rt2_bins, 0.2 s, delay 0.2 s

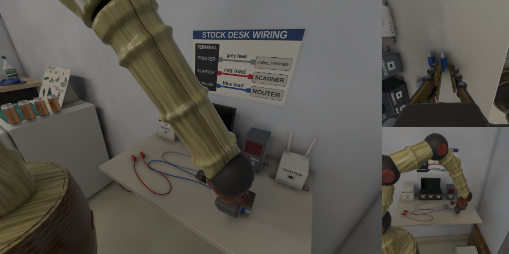R 597 -246 33, 42 24 -88, -76 -44 -48, 20. Base. Camera 312 -476 483, 43 77 -47, 87 -49 1

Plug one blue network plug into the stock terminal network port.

0 130 129 125 128 128 128 217 128 128 128
